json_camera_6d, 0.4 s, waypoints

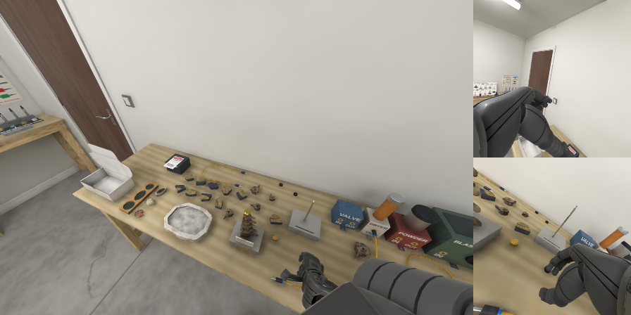R 231 394 574, -6 69 72, 54 -58 60, 29, tips 12 18 104, 20 60 105, 5 60 105, -8 34 55, -18 33 49. L -408 -109 173, 40 -5 91, 74 61 -29, 81, tips 13 10 103, 18 -89 104, 3 -89 105, -11 -90 102, -24 -88 86. Base. Head -24 38. Camera 1596, 0 -78 -62
{"right": {"position": [0.231, 0.394, 0.574], "rotation": [-0.838, -0.427, 0.339, 0.542, -0.584, 0.604], "gripper": 0.029, "thumb": [0.012, 0.018, 0.104], "index": [0.020, 0.060, 0.105], "middle": [0.005, 0.060, 0.105], "ring": [-0.008, 0.034, 0.055], "little": [-0.018, 0.033, 0.049]}, "left": {"position": [-0.408, -0.109, 0.173], "rotation": [0.537, -0.794, -0.285, 0.740, 0.605, -0.292], "gripper": 0.081, "thumb": [0.013, 0.010, 0.103], "index": [0.018, -0.089, 0.104], "middle": [0.003, -0.089, 0.105], "ring": [-0.011, -0.090, 0.102], "little": [-0.024, -0.088, 0.086]}, "base": [0.000, 0.000, 0.000], "head": [-0.423, 0.670]}

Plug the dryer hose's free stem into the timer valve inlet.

{"right": {"position": [0.176, 0.423, 0.564], "rotation": [-0.916, -0.335, 0.221, 0.385, -0.578, 0.719], "gripper": 0.029, "thumb": [0.012, 0.018, 0.104], "index": [0.020, 0.061, 0.105], "middle": [0.005, 0.061, 0.105], "ring": [-0.008, 0.033, 0.055], "little": [-0.018, 0.033, 0.049]}, "left": {"position": [-0.408, -0.109, 0.173], "rotation": [0.537, -0.794, -0.285, 0.740, 0.606, -0.292], "gripper": 0.081, "thumb": [0.013, 0.010, 0.103], "index": [0.018, -0.089, 0.104], "middle": [0.003, -0.089, 0.105], "ring": [-0.011, -0.090, 0.102], "little": [-0.024, -0.088, 0.086]}, "base": [0.000, 0.000, 0.000], "head": [-0.423, 0.670]}
